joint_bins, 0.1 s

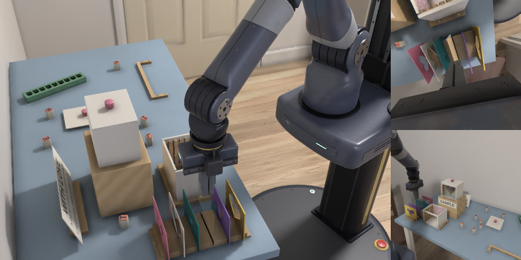R joints -10 42 82 0 56 -61, 538 86 139, 0 0 -100, -95 32 0, 1. Torso joints 507. Camera 974 644 862, -46 -63 -62, -80 59 -1

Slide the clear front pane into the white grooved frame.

131 119 129 128 136 125 0 128
